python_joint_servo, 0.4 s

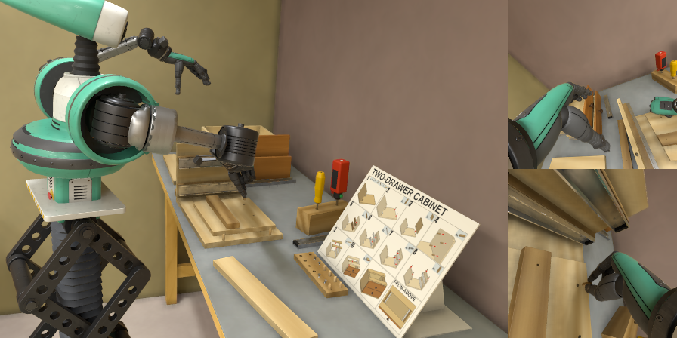R joints 80 13 -101 83 36 -51 42, 547 82 77, 28 -19 -94, 71 71 7, 0, tips 15 38 125, 16 56 126, 7 44 65, -10 41 58, -21 41 52. L joints 86 90 -55 125 82 -66 41, 453 300 413, 25 -18 -95, -97 0 -26, 96, tips 15 12 123, 21 -106 124, 4 -106 125, -13 -107 122, -28 -104 102. Torso joints 319. Base. Camera -279 -1230 646, 52 80 -30, 84 -53 5
right.servo_j([1.396, 0.228, -1.760, 1.448, 0.620, -0.895, 0.740])
right.gripper.move(0.000)
right.move_thumb(0.015, 0.038, 0.125)
right.move_index(0.016, 0.056, 0.126)
right.move_middle(0.007, 0.044, 0.065)
right.move_ring(-0.010, 0.041, 0.058)
right.move_little(-0.021, 0.041, 0.052)
left.servo_j([1.496, 1.571, -0.951, 2.186, 1.439, -1.143, 0.719])
left.gripper.move(0.096)
left.move_thumb(0.015, 0.012, 0.123)
left.move_index(0.021, -0.106, 0.124)
left.move_middle(0.004, -0.106, 0.125)
left.move_ring(-0.013, -0.107, 0.122)
left.move_little(-0.028, -0.104, 0.102)
torso.move(0.319)
base.move(0.000, 0.000, 0.000)

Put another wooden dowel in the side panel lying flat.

right.servo_j([1.380, 0.229, -1.764, 1.441, 0.598, -0.883, 0.749])
right.move_thumb(0.016, 0.048, 0.122)
right.move_index(0.017, 0.047, 0.123)
right.move_ring(-0.011, 0.042, 0.057)
left.servo_j([1.496, 1.570, -0.951, 2.185, 1.439, -1.144, 0.719])
